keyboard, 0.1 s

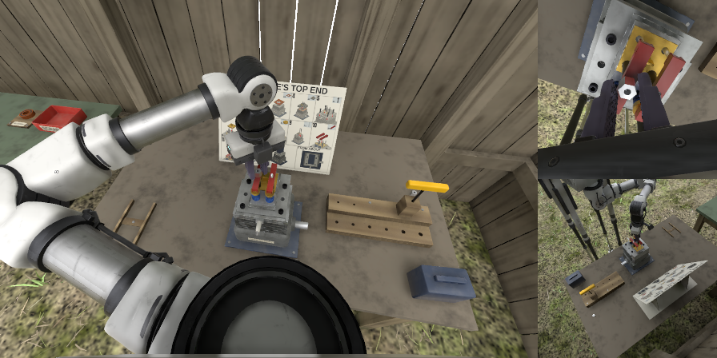R -26 435 338, 0 100 0, 89 0 46, 22. Base. Head 0 54. Camera 696, 0 81 59, 100 0 0

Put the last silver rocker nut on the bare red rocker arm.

> r4 s1 z7
